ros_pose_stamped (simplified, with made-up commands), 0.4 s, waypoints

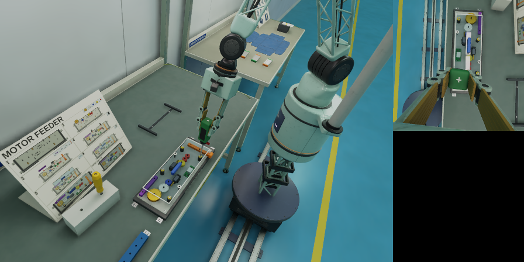R 525 347 1035, 10 20 -98, 90 -44 0, 41. Base. Camera 538 1105 1705, 2 -73 -68, -98 -15 13
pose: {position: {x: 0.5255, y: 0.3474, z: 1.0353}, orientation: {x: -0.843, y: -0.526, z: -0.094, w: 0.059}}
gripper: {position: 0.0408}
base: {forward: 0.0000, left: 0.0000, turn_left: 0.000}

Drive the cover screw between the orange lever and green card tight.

pose: {position: {x: 0.5255, y: 0.3474, z: 1.0303}, orientation: {x: -0.844, y: -0.526, z: -0.090, w: 0.059}}
gripper: {position: 0.0303}
base: {forward: 0.0000, left: 0.0001, turn_left: 0.000}
